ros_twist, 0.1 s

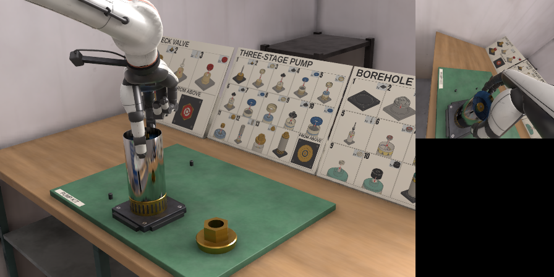R 567 131 197, 0 0 -100, 68 73 0, 92, tips 21 10 177, 34 122 178, 9 123 178, -14 57 94, -30 56 85. Base. Camera -61 -712 594, 65 67 -36, 71 -71 -4

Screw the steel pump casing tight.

twist: {linear: {x: -0.001, y: -0.003, z: 0.000}, angular: {x: 0.00, y: 0.00, z: 0.00}}
gripper: {position: 0.092}
thumb: {thumb_x: 0.000, thumb_y: 0.000, thumb_z: 0.000}
index: {index_x: 0.000, index_y: 0.000, index_z: 0.000}
middle: {middle_x: 0.000, middle_y: 0.000, middle_z: 0.000}
ring: {ring_x: 0.000, ring_y: 0.000, ring_z: 0.000}
little: {little_x: 0.000, little_y: 0.000, little_z: 0.000}
cmd_vel: {linear: {x: 0.000, y: 0.000}, angular: {z: 0.00}}
